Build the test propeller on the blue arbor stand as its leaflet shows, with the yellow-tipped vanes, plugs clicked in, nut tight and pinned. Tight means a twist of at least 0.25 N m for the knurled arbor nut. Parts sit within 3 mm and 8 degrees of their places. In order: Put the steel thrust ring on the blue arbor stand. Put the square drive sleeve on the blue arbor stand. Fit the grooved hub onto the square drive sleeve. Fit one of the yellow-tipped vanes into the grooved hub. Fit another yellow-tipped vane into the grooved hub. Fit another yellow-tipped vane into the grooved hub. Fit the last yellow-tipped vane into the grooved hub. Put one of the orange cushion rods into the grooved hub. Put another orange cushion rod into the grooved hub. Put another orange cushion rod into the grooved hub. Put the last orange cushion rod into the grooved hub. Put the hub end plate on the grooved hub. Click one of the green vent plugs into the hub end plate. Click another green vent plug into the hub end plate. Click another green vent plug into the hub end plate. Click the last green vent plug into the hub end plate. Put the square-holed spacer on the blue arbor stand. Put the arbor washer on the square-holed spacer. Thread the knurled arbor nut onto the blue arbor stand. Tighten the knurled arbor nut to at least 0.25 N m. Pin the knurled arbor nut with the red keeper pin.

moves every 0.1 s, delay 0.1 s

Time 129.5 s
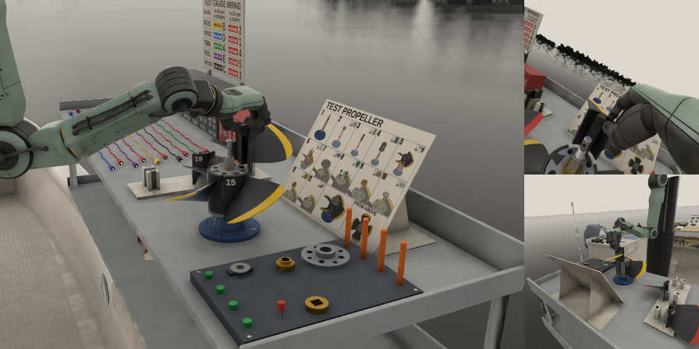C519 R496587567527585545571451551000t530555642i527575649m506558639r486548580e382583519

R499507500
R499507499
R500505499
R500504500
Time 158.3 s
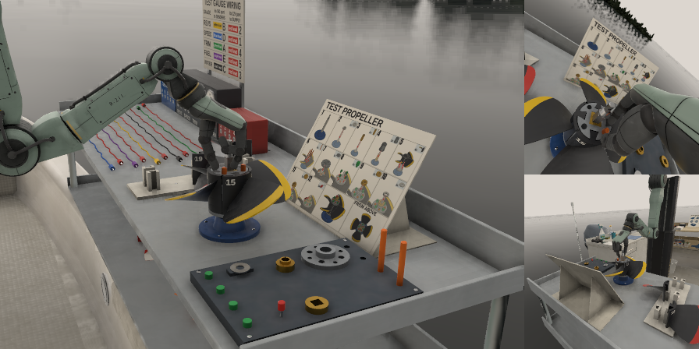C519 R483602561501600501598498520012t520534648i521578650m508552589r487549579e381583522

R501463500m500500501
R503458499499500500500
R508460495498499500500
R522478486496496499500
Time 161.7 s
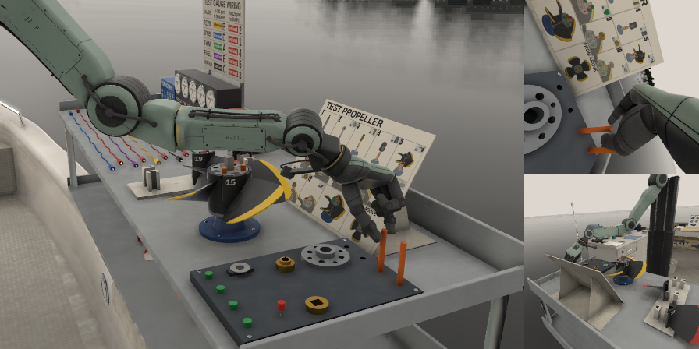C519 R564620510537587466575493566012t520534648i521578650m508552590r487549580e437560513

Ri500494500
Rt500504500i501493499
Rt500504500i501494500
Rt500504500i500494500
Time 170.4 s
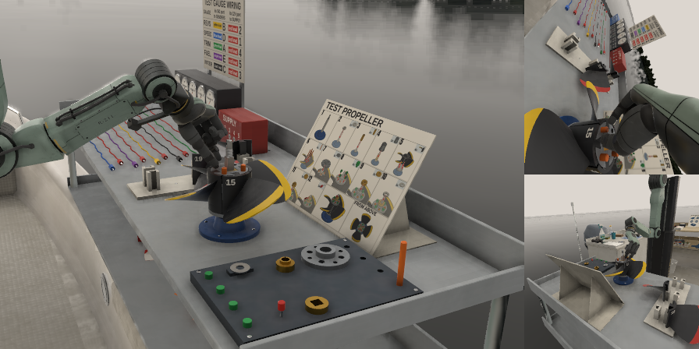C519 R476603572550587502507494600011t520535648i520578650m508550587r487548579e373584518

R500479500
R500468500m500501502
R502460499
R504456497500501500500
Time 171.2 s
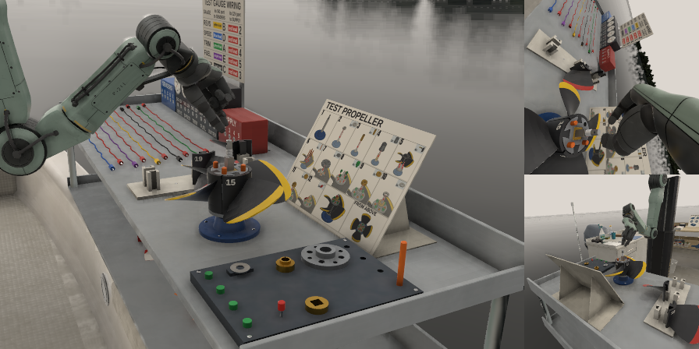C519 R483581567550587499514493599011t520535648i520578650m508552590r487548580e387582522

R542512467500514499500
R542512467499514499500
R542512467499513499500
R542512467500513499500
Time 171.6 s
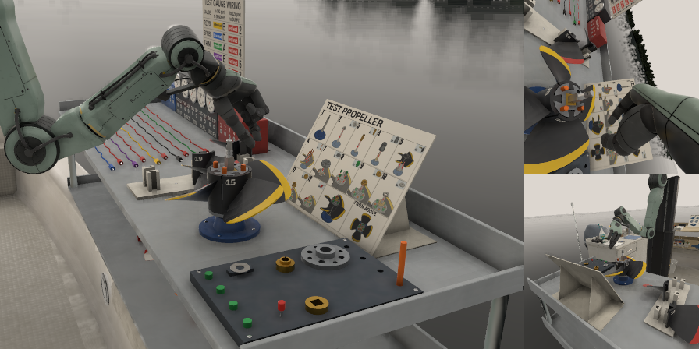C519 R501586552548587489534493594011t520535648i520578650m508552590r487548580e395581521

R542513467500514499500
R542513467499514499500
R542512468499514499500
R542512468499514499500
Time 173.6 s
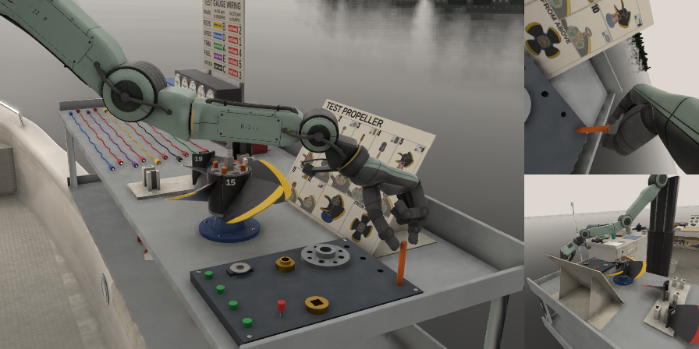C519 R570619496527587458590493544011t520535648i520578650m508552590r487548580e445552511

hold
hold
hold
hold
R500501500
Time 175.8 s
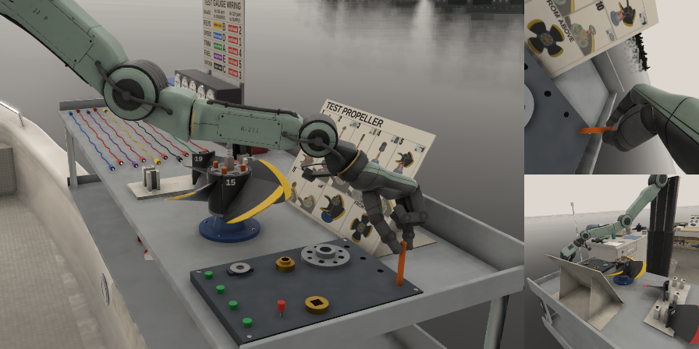C519 R570620497527586457590493544000t519541649i522568650m508552589r487548579e446552512

R500499500t501513496i502488496m500500496r500500496
R500493500m500500496
R500486500m500500496r500500497
R500480500m500500496r500501497
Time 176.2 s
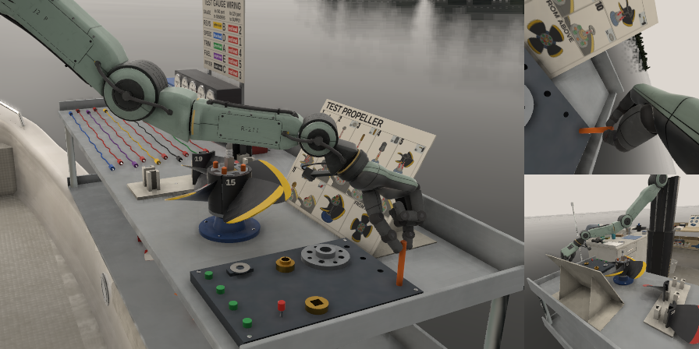C519 R571619497527586457590493544000t519542648i522568650m508552584r487548574e445552512

R499475501
R493470506m500500496r500501497
R487468512500501500500
R478472522500503500500t502512497m500501497r500501497
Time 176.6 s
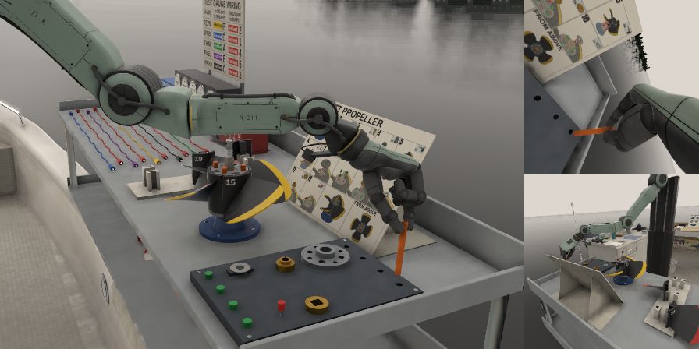C519 R569609498527586458590493544000t519542648i522568650m508552579r487549571e443555512

R471479530500503501500
R466482534499503501500
R465481536499504501500m500502499r499502499
R464482537500504501500
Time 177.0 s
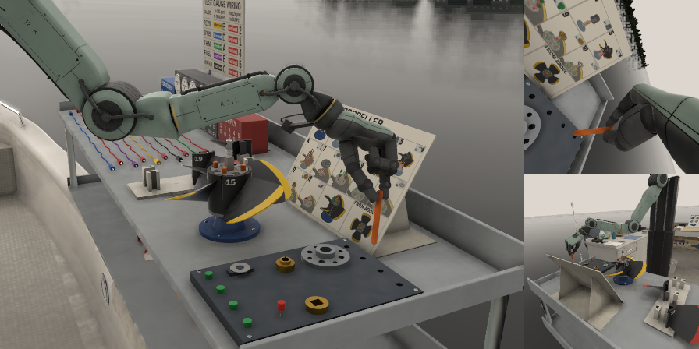C519 R558598509526586457591493540000t519543648i522568650m508553577r487550568e432564518

R464482536500504501500
R463482536500504501500
R463482537500503501500t503512496
R463483538500503501500
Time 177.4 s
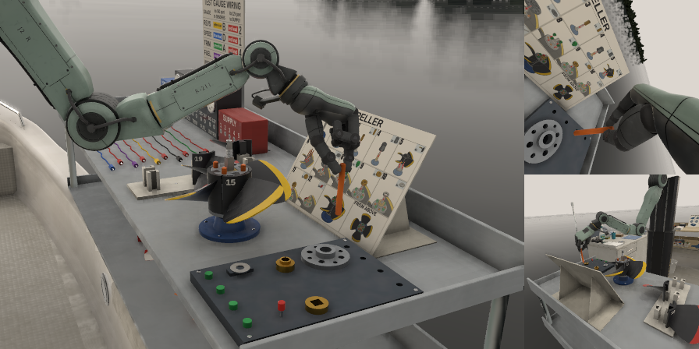C519 R541589525524586455593492535000t519543648i522568650m508554576r486552567e421571525

R463484538500504501500
R463487538500504501500
R463488538499504501500
R462490538499504501500
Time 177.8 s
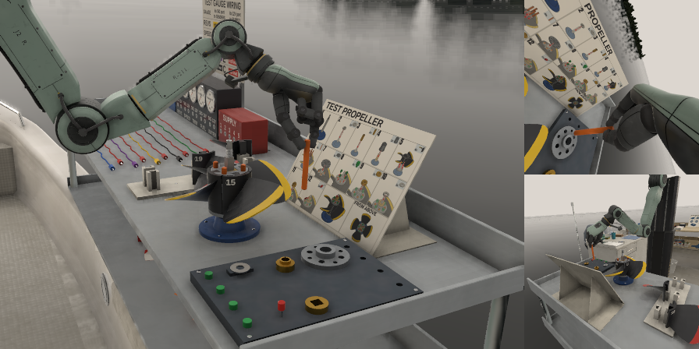C519 R525582541522586455595492531000t519543648i522568650m508554576r486552567e413574531

R462490539500503501500
R462491539500503501500
R462491538500504501500
R462491539500504501500
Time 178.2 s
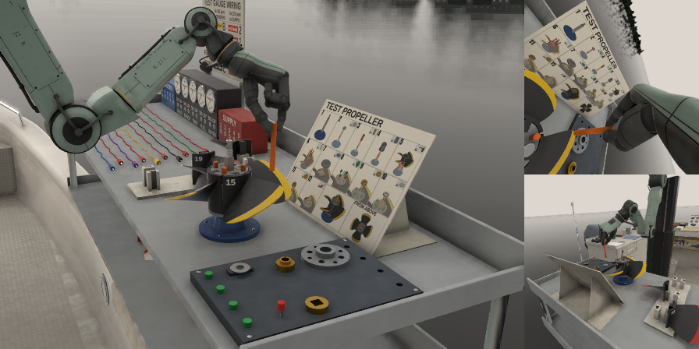C519 R508578557520586453596492526000t519543648i522568650m508554576r486552567e406576537

R462492539500504502500
R466499535500503502500
R472508529500502501500
R482513518
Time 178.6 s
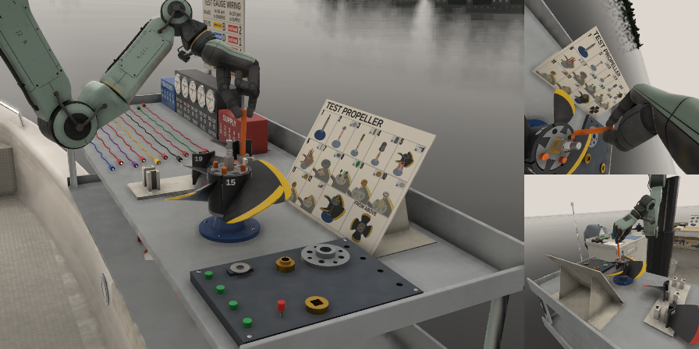C519 R492575573517586453598493521000t519543648i522568650m508554576r486552567e401576544

R493514507500501501500
R500510501
R501505500t504512497
hold
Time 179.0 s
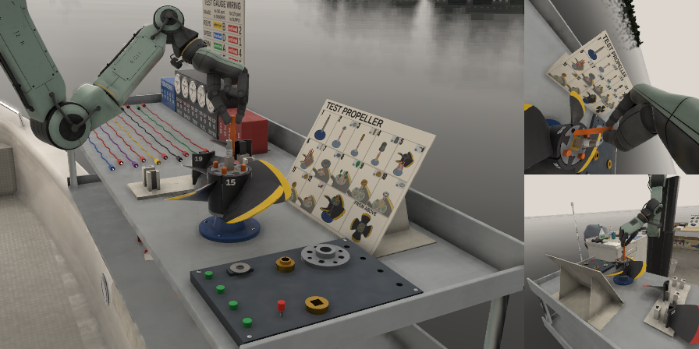C519 R487580578515586452598493519000t519543648i522568650m508554576r486552567e398577544

hold
hold
hold
R502502500
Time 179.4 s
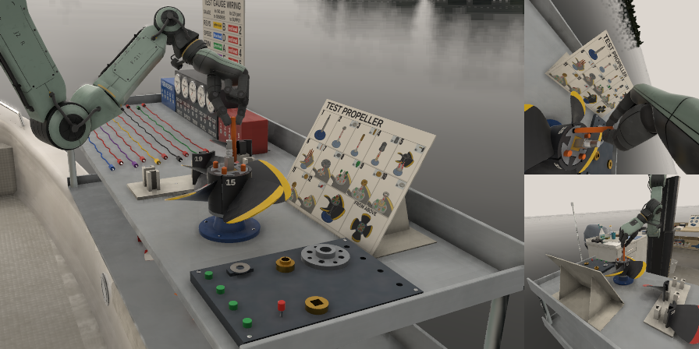C519 R487581578515587452598494519000t521542649i522568650m508554576r486552567e398577544

R503504501
R502506501
R500507501
R499507500500500499500
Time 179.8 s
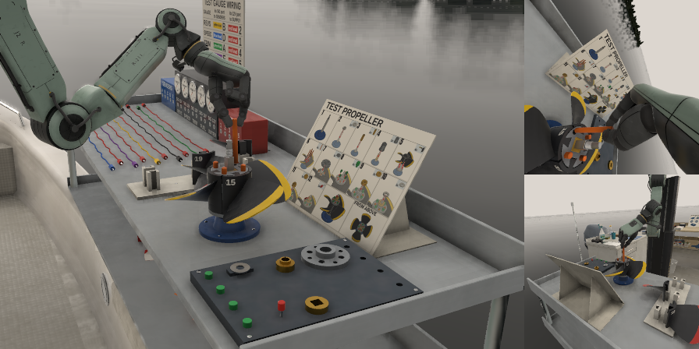C519 R488582578515587452598494519000t521542649i522568650m508554576r486552567e398577544

R498506500500500498500
R498506499
hold
R500505500
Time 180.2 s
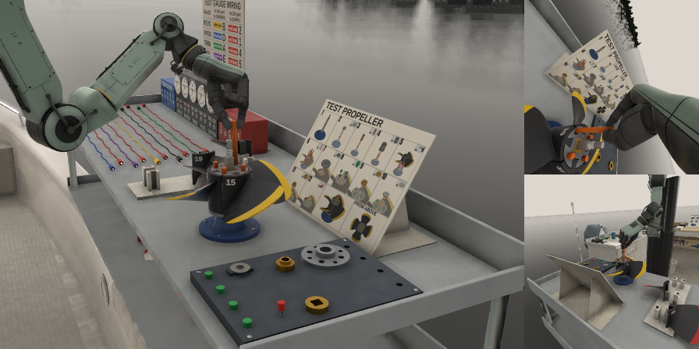C519 R487583578517586452598491519000t520543649i522568650m508554576r486552567e397577543

hold
hold
hold
R501500500
R501496500500500501500
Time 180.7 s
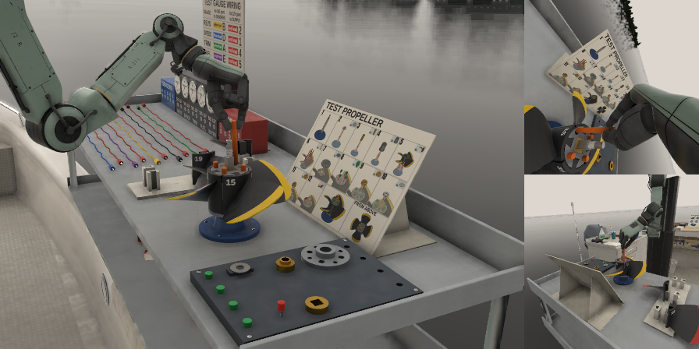C519 R487584578517586452598491519000t520543649i522567650m508554576r486552567e396578543

R502494500500500502500
R501493500
R500494500
hold
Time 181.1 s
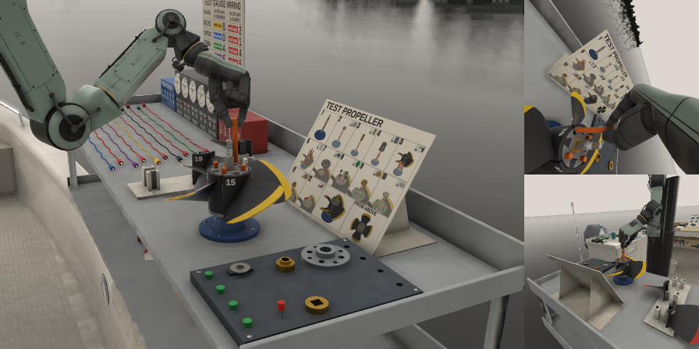C519 R488582578515587452598493519000t521543649i522567650m508554576r486552567e398577544

Rt501511496
hold
hold
R499503498
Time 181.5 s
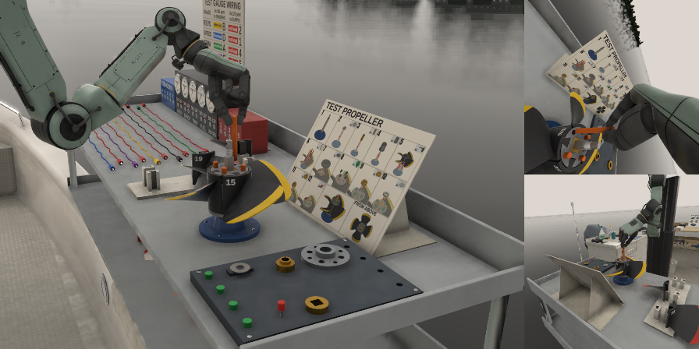C519 R488581579515587452598493519000t521543648i522567650m508554576r486552567e398577544

R497505497
R498507498
R500508500
R501508501498500501500
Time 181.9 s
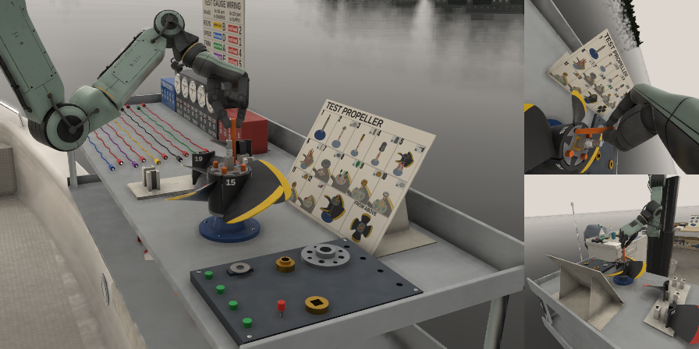C519 R487583578515587452598493519000t521543648i522567650m508554576r486552567e397577543

R502506502497500502500
R501506502497500502500
hold
R500504500
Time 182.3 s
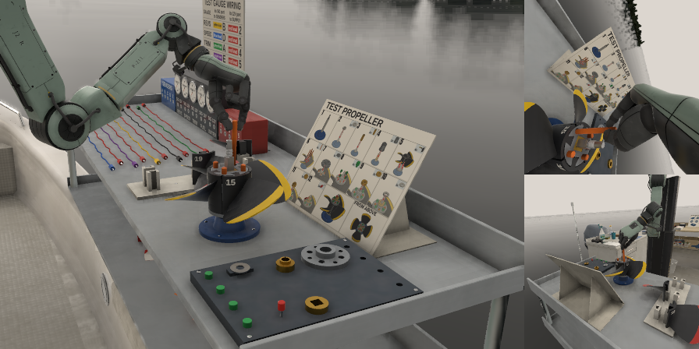C519 R487584578514585450598495519000t519544648i522567650m508554576r486552567e398577544

Rt501507498i501493497
hold
Rt499497502i499503502m499498514r501496513
Rt499500502i499502502
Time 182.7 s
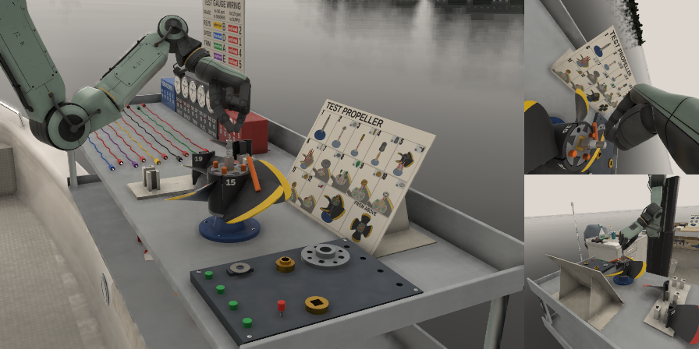C519 R487585578514585449598496519000t520548647i523562648m508554576r486552567e398577544

Ri499500501
Rt500504500i500498500
Ri501496499
Rt501508497i501491497m501500497r500501497
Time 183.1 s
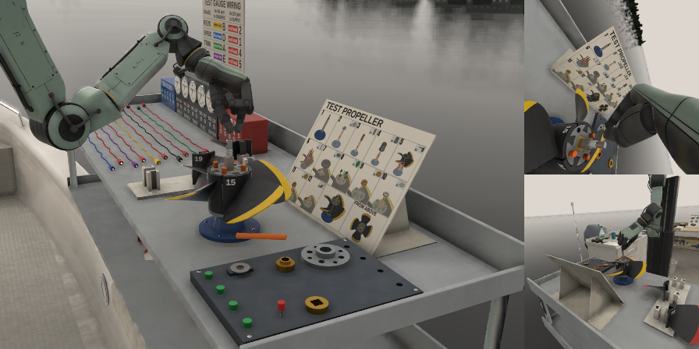C519 R488585578514585449598496519000t519547649i522564650m507552589r487548580e398577544

Rt501506498i501493498m501500496r500500496
Rt501504499i501496499
Rm500500496r500500497
Rt500503499m500500496r500501497
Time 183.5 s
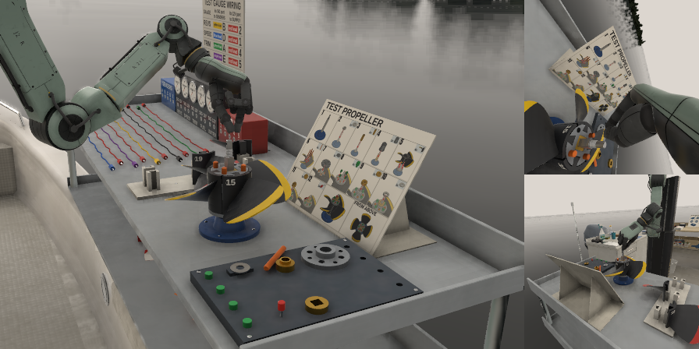C519 R487585578514585449598496519000t519548649i522563650m508552586r487548576e398577544

Ri500497499
hold
hold
Rt500499500i500504501
Rt500483503i499517504m500500502
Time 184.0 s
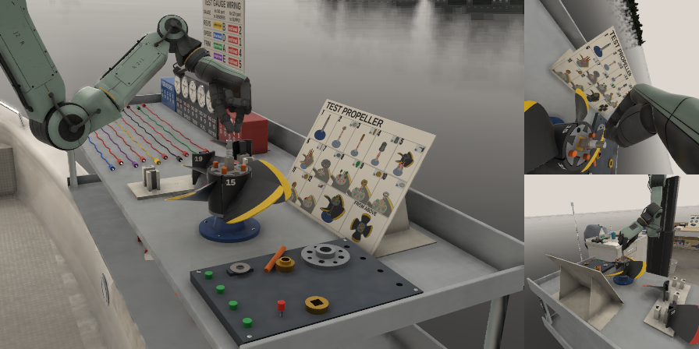C519 R487585578514585449598496519000t519547649i522563650m508552582r487549573e398577544

Rt499465503i497544502m500500504r500500502
Rt501455501i498549499m500500506r500499505
Rt501458497i499543495m500500506r500499506
Rt501472496
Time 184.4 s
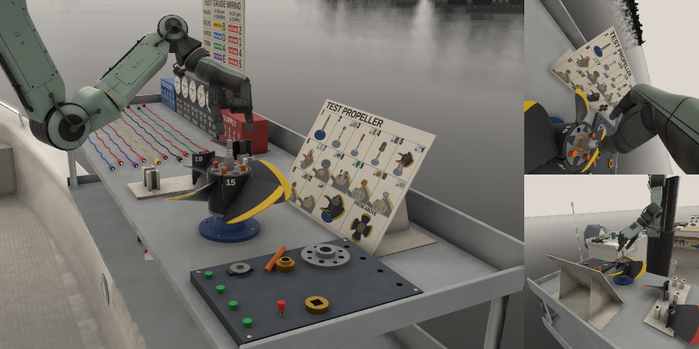C519 R487585578514585449598496519042t519516652i520602653m508552586r487549576e398577544

Rt500484496i500510497
Rt500494498
Rt500502500i500499500
R502501495501501500500t500507501i500497501
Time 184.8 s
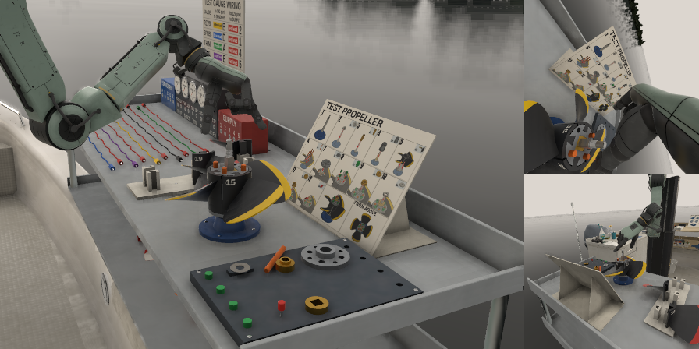C519 R487585578514585449598496519080t520488648i520622649m508552590r487548580e398577544

R505503489502502500500t500510501i500495500
R508505481503504500500t500510501i500494500
R510506476504505500500t500510500i500491499
R512506473505505500500t499511500i499491500
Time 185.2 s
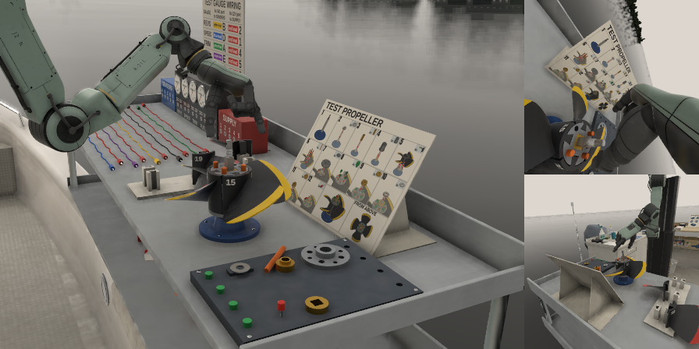C519 R489587574512586451599495516067t520498649i520615650m508552590r487548580e398577542

R512506473505505500500t500510499i500490500
R511506474505505500500t500510495i500490495
R511506474505506500500t501510488i500490490
R512507473505506500500t502510483i501491485
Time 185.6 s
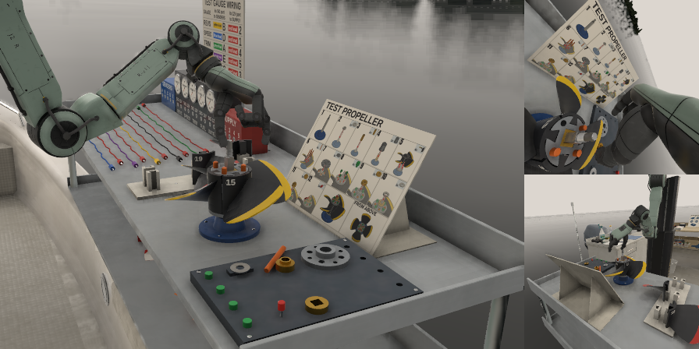C519 R494590563508590457600495508047t520511648i520601649m508552590r487548580e398578537

R511508473505505499500i502492485
R511509474505505499500t501506491i502491490
R511510475505506499500t501508496i502491496
R511512475505506499500t500510498i501490499
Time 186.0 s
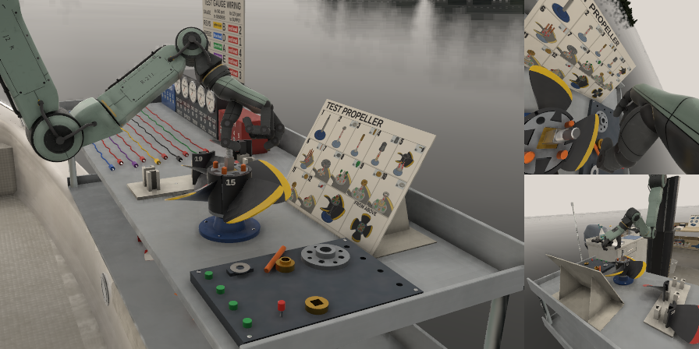C519 R499593551505593464600494499030t522522631i522589631m508552590r487548580e398579532

R510513476505505499500t500509499i500495500
R509515477505505499500i500495500
R508518478505506499500t501500500i500497500
R508519480505506499500t500499500
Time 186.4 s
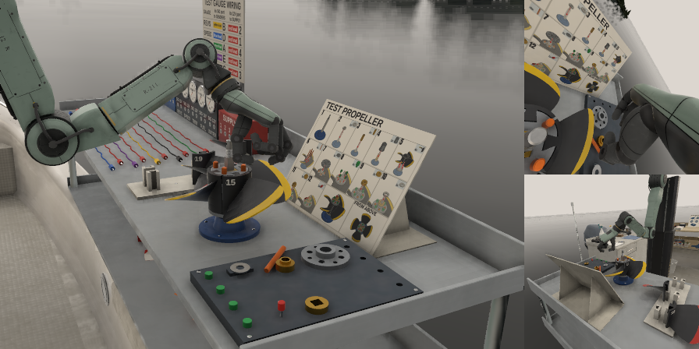C519 R504599541503596472599494490015t522533628i523580631m508552590r487548580e398580528

R508520482505506499500t500501500i500499500
R508522482504506498500t500499500i500499500
R507523483504505498500t501503499i501496499m500500498r500500499
R506523484505505498500t500502500i500499500m499500500r499500500
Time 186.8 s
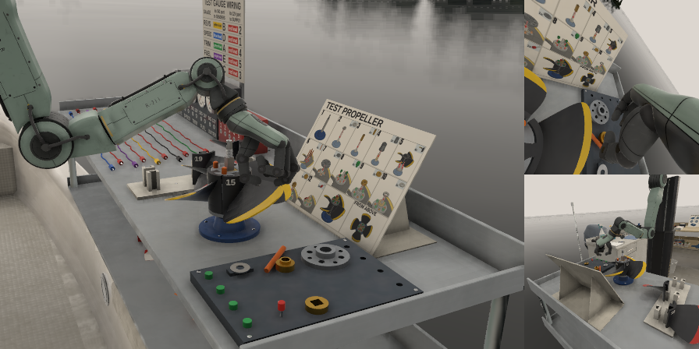C519 R507609533501598479598494480013t522533629i523578631m508552590r487548580e397580525

R505523484505505498500t500503499i500498499m500500499r500500499
R505524484504505498500t499501500i499502500m500500501r500500501
R506524485504505498500
R506526486505505498500t500500501
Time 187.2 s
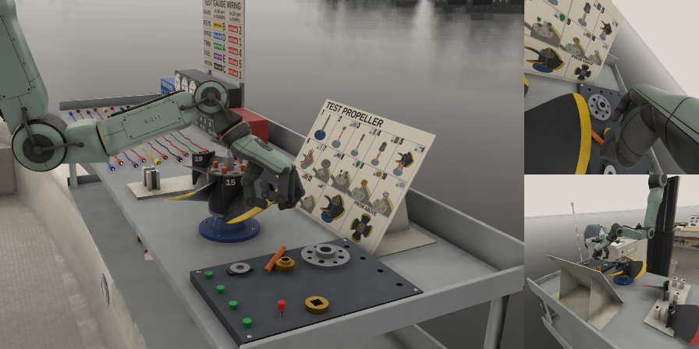C519 R510619526502599486596494472010t522535628i524576630m508552589r487548579e396581523

R505529487504505499500
R503532491502503499500
R502532496501501499500
R500526499
